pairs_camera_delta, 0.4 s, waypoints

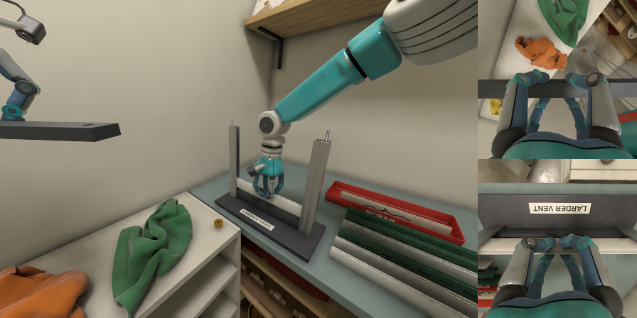R 87 107 493, -2 93 36, -5 -36 93, 12, tips 0 -12 122, 13 0 122, 0 13 122, -12 0 122. L -274 -34 162, 1 93 36, 79 -23 57, 37, tips 0 25 122, 25 0 122, 0 -25 122, -24 0 122. Base. Head -12 21. Camera 364, 0 -93 -36

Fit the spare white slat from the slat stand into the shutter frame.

R: position x=+1 y=+12 z=+5 rotation rx=+0.1 ry=+0.1 rz=+0.0 grip=-12 thumb thumb_x=-1 thumb_y=+16 thumb_z=-9 index index_x=-23 index_y=+1 index_z=-15 middle middle_x=-3 middle_y=-26 middle_z=-20 ring ring_x=+27 ring_y=+1 ring_z=-19 | L: position x=+0 y=-1 z=+0 grip=-15 thumb thumb_x=-1 thumb_y=-21 thumb_z=-10 index index_x=-23 index_y=+7 index_z=-12 middle middle_x=-7 middle_y=+24 middle_z=-12 ring ring_x=+30 ring_y=+7 ring_z=-17
